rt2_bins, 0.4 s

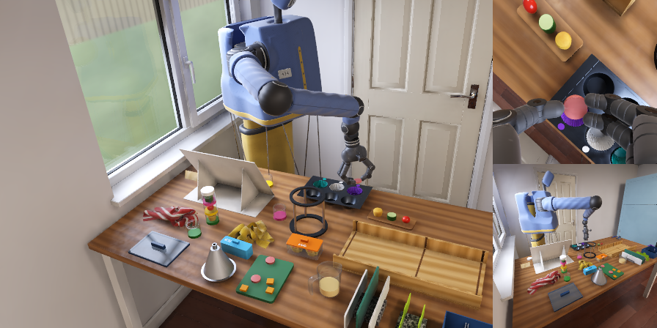R 601 -1 113, 15 5 -99, -39 -92 -10, 27, tips 0 -27 158, 15 23 160, -15 23 160. Base. Camera 1797 -1178 1132, -78 41 -47, 51 85 -10

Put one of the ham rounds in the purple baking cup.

0 100 147 86 120 152 132 215 128 128 128 128 128 128 128 128 128 128 128 128
